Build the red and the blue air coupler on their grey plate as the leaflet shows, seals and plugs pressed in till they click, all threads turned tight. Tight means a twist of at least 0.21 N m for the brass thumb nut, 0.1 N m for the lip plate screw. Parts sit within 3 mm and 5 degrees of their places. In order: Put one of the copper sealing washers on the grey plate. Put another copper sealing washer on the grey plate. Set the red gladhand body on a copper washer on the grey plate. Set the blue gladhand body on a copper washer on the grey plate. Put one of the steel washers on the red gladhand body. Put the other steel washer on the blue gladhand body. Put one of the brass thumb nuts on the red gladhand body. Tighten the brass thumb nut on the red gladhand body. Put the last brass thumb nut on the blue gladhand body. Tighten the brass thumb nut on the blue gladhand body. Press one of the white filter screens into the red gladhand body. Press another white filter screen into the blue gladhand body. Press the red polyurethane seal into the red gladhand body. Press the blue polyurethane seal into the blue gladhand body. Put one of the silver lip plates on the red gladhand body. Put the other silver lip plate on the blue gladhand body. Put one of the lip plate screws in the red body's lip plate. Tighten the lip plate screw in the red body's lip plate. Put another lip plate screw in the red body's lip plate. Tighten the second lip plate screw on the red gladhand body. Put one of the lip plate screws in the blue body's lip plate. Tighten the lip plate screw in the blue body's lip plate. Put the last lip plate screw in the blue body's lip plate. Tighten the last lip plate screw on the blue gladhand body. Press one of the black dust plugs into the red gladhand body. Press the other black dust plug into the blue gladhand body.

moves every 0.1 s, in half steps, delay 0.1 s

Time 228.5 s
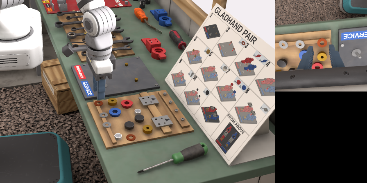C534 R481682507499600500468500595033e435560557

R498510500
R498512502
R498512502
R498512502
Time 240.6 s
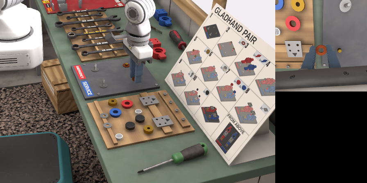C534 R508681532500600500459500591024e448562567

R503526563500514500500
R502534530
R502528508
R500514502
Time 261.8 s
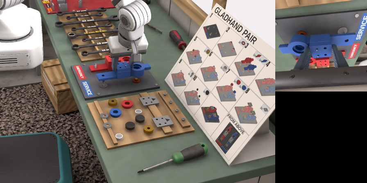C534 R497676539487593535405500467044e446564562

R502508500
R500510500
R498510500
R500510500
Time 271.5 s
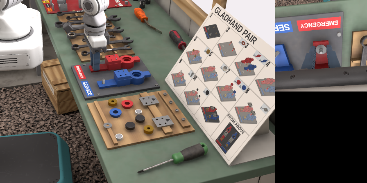C534 R475689558500600500467500594023e433550580

hold
R500502500500500500510
R500502500500500500507
hold
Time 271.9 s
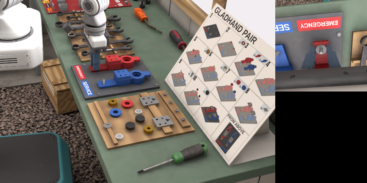C534 R475689558500600500467500594030e433550580

hold
hold
R498488500
R500470500
R504448479
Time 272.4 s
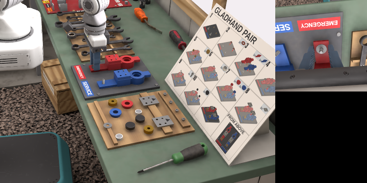C534 R475686558500600500467500594030e430549582

R508438453
R514452421
R518478402
R520496391
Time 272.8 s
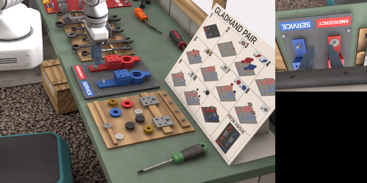C534 R477677543500600500467500594030e427548578

R519500390
R519500390
R519500390
R520500391
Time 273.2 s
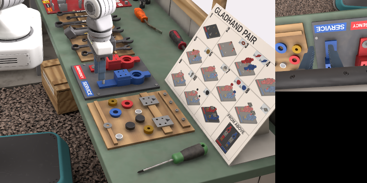C534 R482677520500600501467499594030e432554566

R520500391
R520500391
R519502390
R519512396
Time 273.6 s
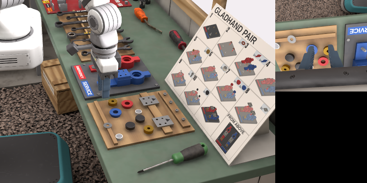C534 R485677500500600501467499594030e436560556

R518524404
R513538434
R506546468
R500534492
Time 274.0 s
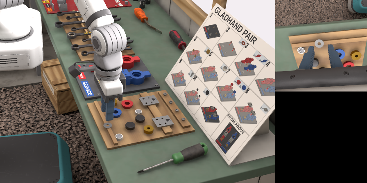C534 R488684483500600501467499594030e441573543

R500516500
hold
hold
hold
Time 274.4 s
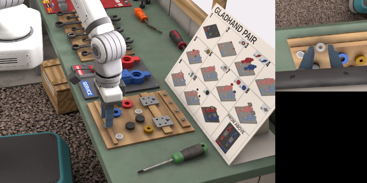C534 R488686483500600500467500594030e441574542

hold
R500502500
R502506498
R502510498
R500512500
R500512500
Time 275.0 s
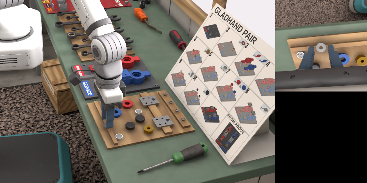C534 R489688482500600500467500594030e442575542

R500512500
R500512500
R500510500
hold
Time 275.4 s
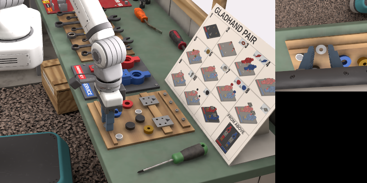C534 R489690482500600500467500594030e442576541

R500500500
hold
hold
hold
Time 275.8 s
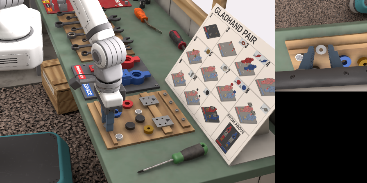C534 R489690482500600500467500594030e442576541

hold
hold
R500500500500500500488
hold
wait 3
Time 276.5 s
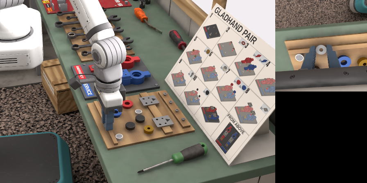C534 R489690482500600500467500594023e442576541

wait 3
R500488500
R498472502
R497446517
R496430538
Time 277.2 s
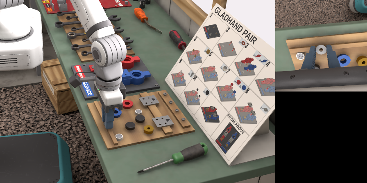C534 R488686483500600500467500594023e441572543

R492444569
R489472594
R488492607
R486498609
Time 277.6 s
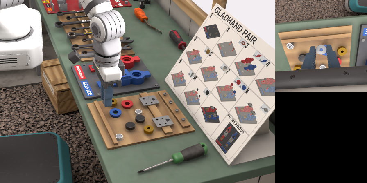C534 R487677498500600500467500594023e437561556

R487500611
R489500611
R488506609
R489512601
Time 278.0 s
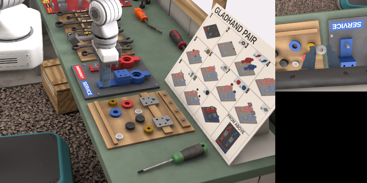C534 R484677521500600499467500594023e433554568

R492526569
R497536533
R498530511
R500514502
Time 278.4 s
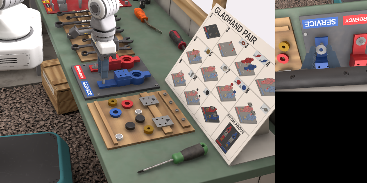C534 R483682534500600500467500594023e434553571

R500504500
hold
hold
R498500500
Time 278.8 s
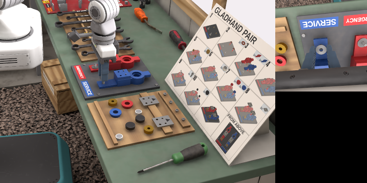C534 R483684534500600500467500594023e435554570

hold
R500500500
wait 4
R502502500
R502508500
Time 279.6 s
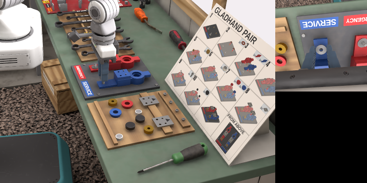C534 R483684534500600500467500594023e435554570

R500512500
R500512500
R500510500
R500510500
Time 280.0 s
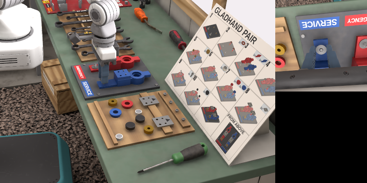C534 R483686534500600500467500594023e437555569

R500512500
R500512500
R500510500
R500506500
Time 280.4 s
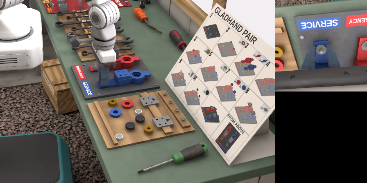C534 R483688534500600500467500594023e438556568

hold
hold
R500500500
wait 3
R500500500500500500510
R500500500500500500507
hold
hold
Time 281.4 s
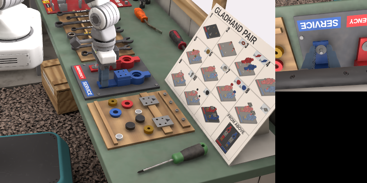C534 R483689534500600500467500594023e438556568

R500494500
R500478500
R503458493
R509442474
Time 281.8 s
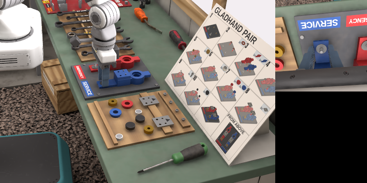C534 R483686534500600500467500594030e436554570

R517444447
R525466423
R528496412500500500505
R531520414
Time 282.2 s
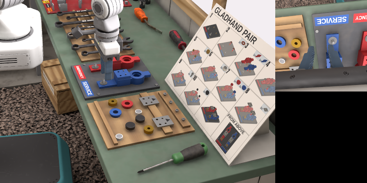C534 R487677522500600500467500594030e436556565

R524534429
R514540460
R505536487
R500522500
